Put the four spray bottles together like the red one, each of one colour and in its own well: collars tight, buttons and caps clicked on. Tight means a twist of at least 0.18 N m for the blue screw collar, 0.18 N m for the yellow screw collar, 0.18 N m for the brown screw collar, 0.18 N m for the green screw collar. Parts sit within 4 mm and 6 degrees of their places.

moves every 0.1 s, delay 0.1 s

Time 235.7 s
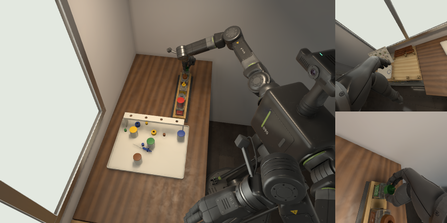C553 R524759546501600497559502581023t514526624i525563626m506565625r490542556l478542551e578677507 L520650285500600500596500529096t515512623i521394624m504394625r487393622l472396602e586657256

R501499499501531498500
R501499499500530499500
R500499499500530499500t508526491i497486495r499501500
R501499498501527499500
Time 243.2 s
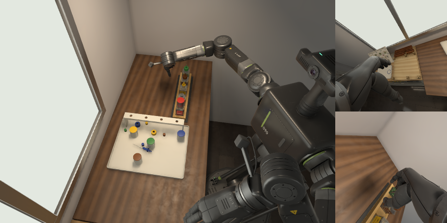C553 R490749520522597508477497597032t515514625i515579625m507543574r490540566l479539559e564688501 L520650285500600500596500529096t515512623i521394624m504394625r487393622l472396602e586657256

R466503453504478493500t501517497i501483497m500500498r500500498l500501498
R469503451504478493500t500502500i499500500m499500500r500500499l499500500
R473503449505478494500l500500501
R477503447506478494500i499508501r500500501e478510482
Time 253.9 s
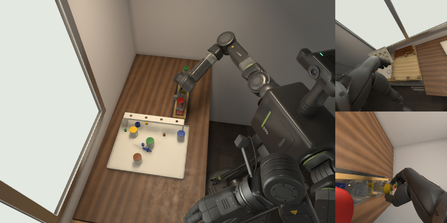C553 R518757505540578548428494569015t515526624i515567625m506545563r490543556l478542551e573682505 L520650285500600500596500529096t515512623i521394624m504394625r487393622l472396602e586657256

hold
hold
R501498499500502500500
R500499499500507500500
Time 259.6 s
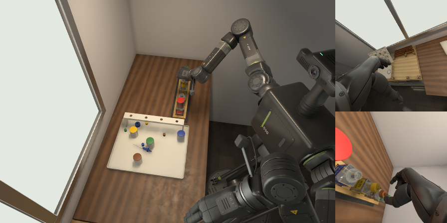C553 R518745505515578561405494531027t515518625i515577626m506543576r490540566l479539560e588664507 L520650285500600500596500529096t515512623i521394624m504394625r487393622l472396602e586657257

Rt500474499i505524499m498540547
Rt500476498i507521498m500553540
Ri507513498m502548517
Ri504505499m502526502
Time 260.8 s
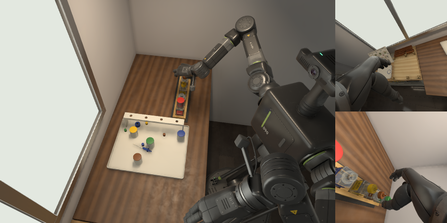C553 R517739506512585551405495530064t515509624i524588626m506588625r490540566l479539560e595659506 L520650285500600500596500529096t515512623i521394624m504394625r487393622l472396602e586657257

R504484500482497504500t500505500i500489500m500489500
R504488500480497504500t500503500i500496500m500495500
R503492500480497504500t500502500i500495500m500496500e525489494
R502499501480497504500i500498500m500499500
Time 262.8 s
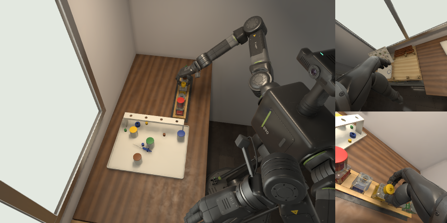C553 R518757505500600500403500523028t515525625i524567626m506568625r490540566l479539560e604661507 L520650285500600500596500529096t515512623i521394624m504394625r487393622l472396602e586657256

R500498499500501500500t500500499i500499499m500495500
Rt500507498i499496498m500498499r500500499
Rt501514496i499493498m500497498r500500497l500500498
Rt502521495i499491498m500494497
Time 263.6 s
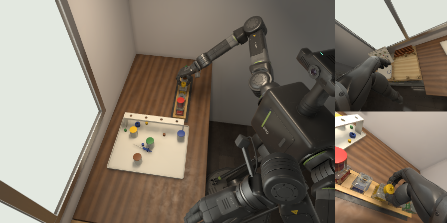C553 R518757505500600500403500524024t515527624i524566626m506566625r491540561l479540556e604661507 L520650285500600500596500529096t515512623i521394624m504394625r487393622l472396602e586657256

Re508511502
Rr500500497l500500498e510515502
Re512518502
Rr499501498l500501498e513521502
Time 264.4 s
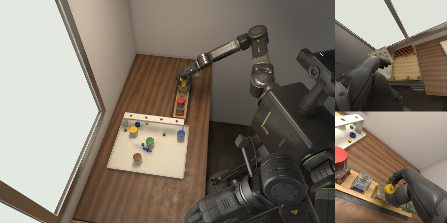C553 R518757505500600500403500524024t515527624i524566626m506566625r490541557l478541552e613676508 L520649285500600500596500529096t515512623i521394624m504394625r487393622l472396602e586657256

Re510526499
Rr500501499l500501499e510528497
Re509528496
Re509532495
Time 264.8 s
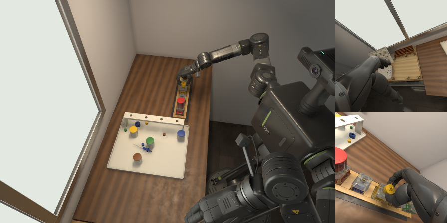C553 R518757505500600500403500524024t515527624i524566626m506566625r490542556l478542551e618688507 L520650285501600500596500529096t515512623i521394624m504394625r487393622l472396602e586657256

R500498499e507531494
Re506532493
Re504531492
Re503533490
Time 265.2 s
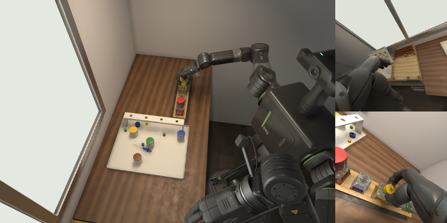C553 R518757505500600500403500524024t515527624i524566626m506566625r490542556l478542551e620701504 L520649285500600500596500529096t515512623i521394624m504394625r487393622l472396602e586657257

Re501534489
Re500523492
hold
hold
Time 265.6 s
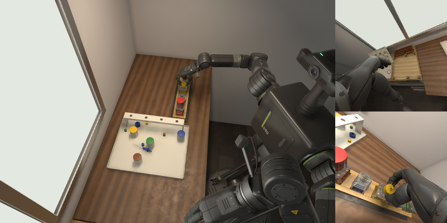C553 R518757505500600500403500524024t515527624i524566626m506566625r490542556l478542551e621711501 L520650285500600500596500529096t515512623i521394624m504394625r487393622l472396602e586657257

hold
R500499499500519499500e496508498
R500499498500539499500t502516496r500501500e488517496
R499499498501549500500
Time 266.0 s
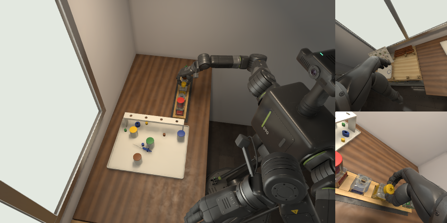C553 R519757505500600499412501548024t515527624i524566626m506566625r490542556l478542551e618714500 L521649285500600500596500529096t515512623i521394624m504394625r487393622l472396602e586657257

R499499499501551500500e469512501
R500499499500552500500
R500499499500552500500t502513497i499492498m500495499e454492509
R500499499500551499500t501505499i499497499m500498499e448467517
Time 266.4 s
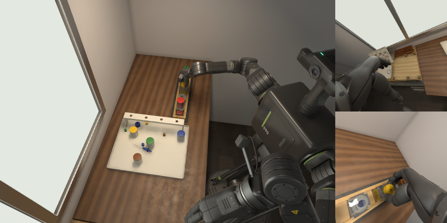C553 R518757505499600499467500594025t515526624i524566626m506566625r490543556l478542551e604716502 L520650285500600500596500529096t515512623i521394624m504394625r487393622l472396602e586657256

R500499499500548499500t500499500i500501500m500501500e447449518
R501499500501534499500t500499500i500501500
Rt500498500i500502500m500502500e482476505
R500499498499487499500i500502500m500502500
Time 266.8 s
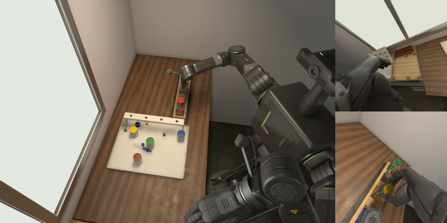C553 R518758506499600500513500599029t514524624i524568626m506568625r490543556l478542551e589701507 L520650285501600500596500529096t515512623i521394624m504394625r487393622l472396602e586657256

R500498498499465499500t500495500i500506500m500505500r500499501l500499501
R502499499500451500500t501493500i500508500m500507500r500498504l501498503
R502498500501445501500l501498506e554509495
R501498500501444501500t500497500r500499506l500499503
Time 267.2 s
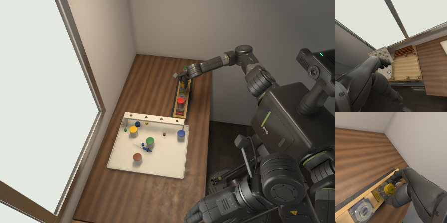C553 R518758505501600499453501588042t515518624i524576626m506575625r490541559l478540554e606703506 L520650285500600500596500529096t515512623i521394624m504394625r487393622l472396602e586657256

R500498500500444501500r500499505l500500502e544496494
R500499499500447500500r500499504l500500502
R500498499500453501500
R500498500500457501500r500500502l500500502e504461506
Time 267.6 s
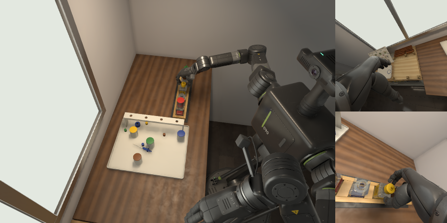C553 R519758505502600500406502533044t515517624i524576626m506576625r490540564l478540557e618698506 L521650285500600500596500529096t515512623i521394624m504394625r487393622l472396602e586657257

R499498500500460501500e493454508 Le500500500
R498498500500464501500e488467507
R498499500500466501500l501499501
R499499500500466501500
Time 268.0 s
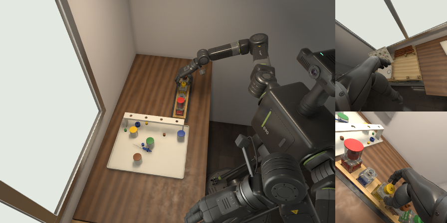C553 R519758506501600501402501481044t515517624i524576626m506576625r490540566l478540559e615685508 L520650285500600500596500529096t515512623i521394624m504394625r487393622l472396602e586657256

R500499499499462500500
R500498498499457500500
R499498498500451501500e464513503
R499499498500446501500
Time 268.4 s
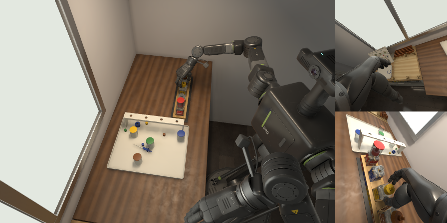C553 R519758505500600500430500428044t515517624i524576626m506576625r490540566l479539559e606691509 L521650285500600500596500529096t515512623i521394624m504394625r487393622l472396602e586657256

R499499499500442500500
R499499499500442499500
R500498500501442499500t500505500i499494500m500496501
R500498499501442500500
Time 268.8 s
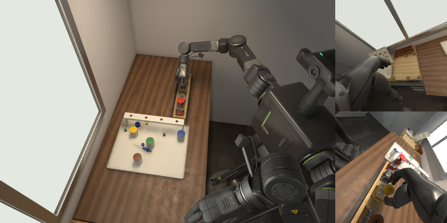C553 R518757506500600500505500400042t515518624i524575626m506575625r490540566l479539559e582687508 L520650285500600500596500529096t515512623i521394624m504394625r487393622l472396602e586657256

R500499499501453500500t500505500i500494500m500495500
R501500499501475499500t500504500i500494500m500494500
Rt500504500i500494500m500494500
Rt500504500i500494500m500494500
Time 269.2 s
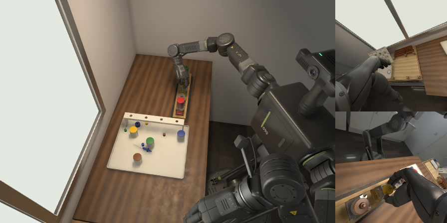C553 R518757505500600500547500412029t515523625i524567626m506568626r490540566l479539559e571683505 L520650284501600500596500529096t515512623i521394624m504394625r487393622l472396602e586657256

Rt500500499i500499500m500494500
Rm500494500
Rt501506499i499495499m500498499
R500499499500500500500t501513498i499492498m500497498r500500498l500500498
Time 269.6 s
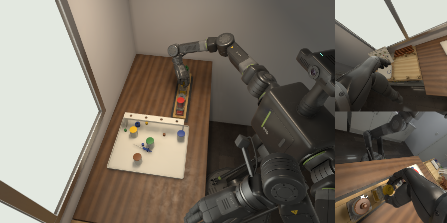C553 R518757505500600500547500412027t515523624i524565626m506564626r490540566l479539559e571683505 L520650285500600500596500529096t515512623i521394624m504394625r487393622l472396602e586657257

Rt501515497r500500497
R501499499500512500500t501513498m500496498l501500497
R501499499500532500500m499495498r500500497
R502499499500549500500t502513498i499492498r500500497l501501498e543507512
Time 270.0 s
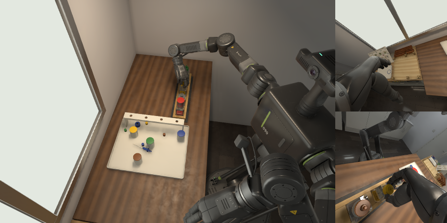C553 R518757505500600500529500404025t514525624i524565626m506564625r491540563l479539556e575684506 L520650284501600500596500529096t515512623i521394624m504394625r487393622l472396602e586657257

R502499499500555500500t503514496i499491497m500493497r500500497l500500498
R502499500500555500500t504516496i498490497m500493497r500500497l500500498
R501499500500555501500i498490497l500500498
R501499500500555501500r499501497l500501498e555503500
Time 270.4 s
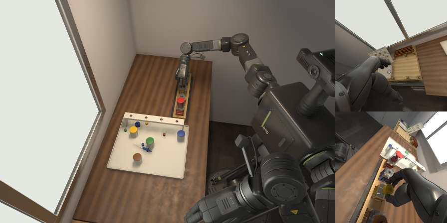C553 R518758505501600500453501412024t514525624i524565626m506564625r491540559l479540553e597687509 L520650285500600500596500529096t515512623i521394624m504394625r487393622l472396602e586657256

R501499499500555501500
R501499499500549501500
R500499499500538501500m500494498r500501499l500501499
R500499499500531501500
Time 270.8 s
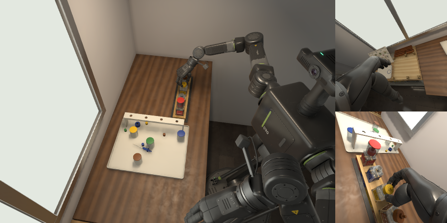C553 R519758506500600500408500462024t514525624i524565626m506563625r490541557l479541552e611682509 L521650285500600500596500529096t515512623i521394624m504394625r487393622l472396602e586657256

R499500499500528500500
R500500498500527500500t504516496r500502499e496474499
R500499497500525500500e498485499
R500499497500524500500
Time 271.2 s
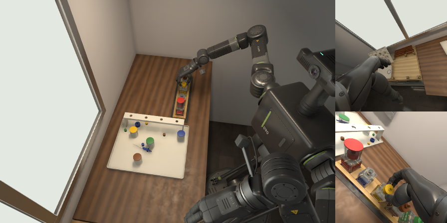C553 R518758505500600500400500499024t514525624i524565626m506564625r490543556l478541551e611673508 L520650285500600500596500529096t515512623i521394624m504394625r487393622l472396602e586657256

R500500498500525500500
R500500499500526500500e504517500
R500500499500533499500
R500500499500541499500
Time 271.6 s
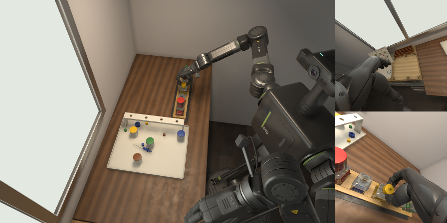C553 R518758505500600499407501537024t514525624i524565626m506564625r490543556l478541551e612678508 L521650285500600500596500529096t515512623i521394624m504394625r487393622l472396602e586657257

R500500499501547500500
R499500499501552500500e467516504 Le500500499
R499500499500555500500t502508498i499495498m500497499
R499500499500556499500t499500500i500499500m500499500
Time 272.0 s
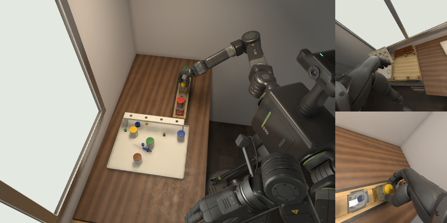C553 R518758505499600499454500589024t514525624i524565626m506564625r490543556l478541551e601684510 L521649285500600500596500529096t515512623i521394624m504394625r487393622l472396602e586657257

R500500499501545498500t500499500i500501500m500501500
R500499499501524498500t501499500i500502500m500502500
R501499499500496499500t501499500i500503500m500502500
R502499499500467499500t501498500i500503500m500503500e532502501
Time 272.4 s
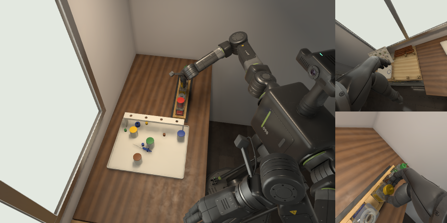C553 R518758505500600500487500599029t514523624i524567626m506566625r490543556l478541551e591684509 L520650285501600500596500529096t515512623i521394624m504394625r487393622l472396602e586657257

R503499499500449499500t501493500i500509500m500511500r500500503l500500502
R502499499500442500500t501494500r500499504l500499503
R501499500500444500500t500497500m500506500r500496505l501497504
R500498500500450501500r500498505l501498505e529487496
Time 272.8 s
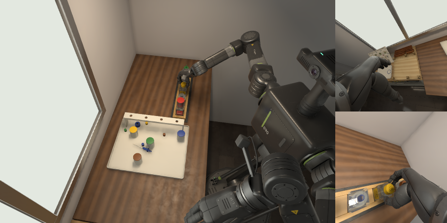C553 R519758505501600500423501564044t515517624i524576626m506576625r490541560l478540554e608681509 L521649285500600500596500529096t515512623i521394624m504394625r487393622l472396602e586657257

R500498499499455501500r500500504l500500503
R500498499499463501500r500501503l500500503
R499497500500471501500r500500502
R499498500500476501500r500500502
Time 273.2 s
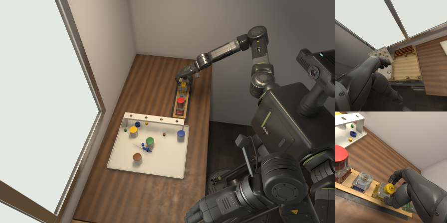C553 R519758505501600500401501514044t515517624i524576626m506576625r490541565l479539559e611673508 L521650285500600500596500529096t515512623i521394624m504394625r487393622l472396602e586657257

R499499500500478500500l500500501
R499499501500478500500r500500501e503509501
R500499500500475500500
R500499499500470501500
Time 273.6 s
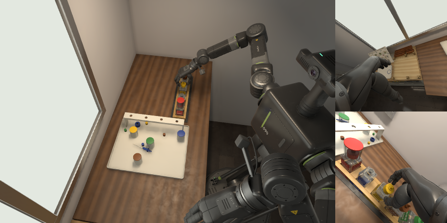C553 R518758506501600500402501481044t515517624i524576626m506576625r490540566l478539560e611675509 L520650285500600500596500529096t515512623i521394624m504394625r487393622l472396602e586657257

R500499498500468500500
R499499498500465500500
R500499498500456500500
R500499499500447500500t500504500i500496500m500497500
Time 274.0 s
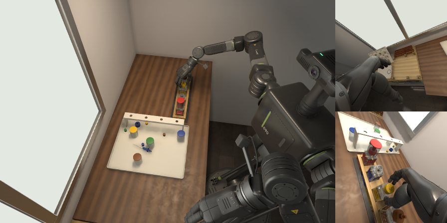C553 R519758506500600500424500435044t515517624i524576626m506576625r490540566l478539560e606685509 L521650285500600500596500529096t515512623i521394624m504394625r487393622l472396602e586657257

R499498499500442500500t500505500i500494500m500495500
R499498499500446500500t500505500i500494500m500495500
R499499499500466500500t500504500i500494500m500495500
Rt500504500i500494500m500495500
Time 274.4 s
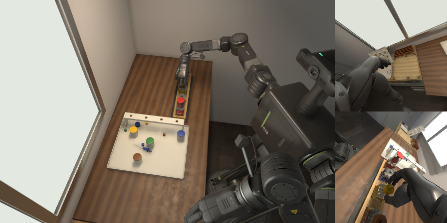C553 R518758506499600499484499401032t515523624i524569626m506570625r490540566l478539560e587685509 L520650285500600500596500529096t515512623i521394624m504394625r487393622l472396602e586657257

R502499499501497499500t500504500i500494500m500495500
Rt500504500i500498500m500495500
Rt500499500m500495500
Rt500502500i499496499m500499500
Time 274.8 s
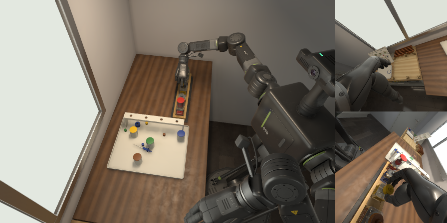C553 R518758506500600500487500401027t515524625i524566626m506565626r490540566l478539560e586685509 L521650285500600500596500529096t515512623i521394624m504394625r487393622l472396602e586657257

Rt501508498i499493498m500498498r500500499l500500499
Rt502516497i499492498m500496498r500500497l501500497
Rt502519495i499491497m500494497
R500499499500506500500m500494498r500500497l501501497
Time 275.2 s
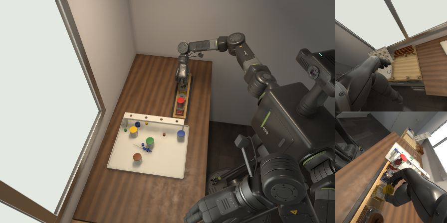C553 R518758506500600500486500401024t515525625i524565626m506564625r490540564l479539557e586685509 L520650285500600500596500529096t515512623i521394624m504394625r487393622l472396602e586657257

R500499499500526500500i498490498r500500497l501501497
R501499500500546500500t502516496e546505503
R502499500501556500500i498489497m500493497r500500497l500500498
R502499500501557501500t502511498i499492498m500495499r500500498
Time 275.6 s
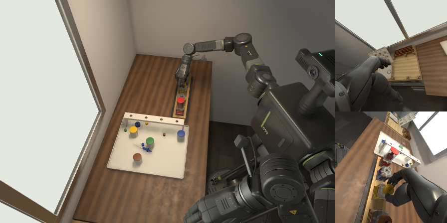C553 R518758506501600500437501422024t514526624i524565626m506565625r491540560l479540554e601686509 L520650285501600500596500529096t515512623i521394624m504394625r487393622l472396602e586657257

R502499500500548501500t501503499i500498499m500499499r500500501l500500501
R501500500500539501500t501500500i500501500m500501500
R500500499500534500500t500499500i500502500m500501500e510474498
R499499498500526500500t500499500i500502500m500502500
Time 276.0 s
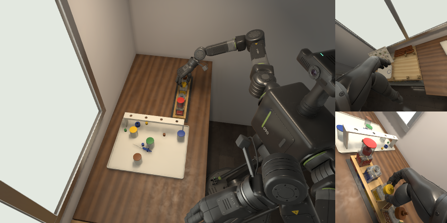C553 R519758506501600500404501472027t513524624i525567626m507566625r491540561l479540555e611678509 L521650285500600500596500529096t515512623i521394624m504394625r487393622l472396602e586657257

R499499498500513501500t501498500i500502500m500502500
R500499499500496501500t501494500i499508500m500506500r500500501l500500501
R501499499500480500500t501493500i499509499m500508500r500500502l500500502
R500499499500471500500t501496500m500507500l500499503
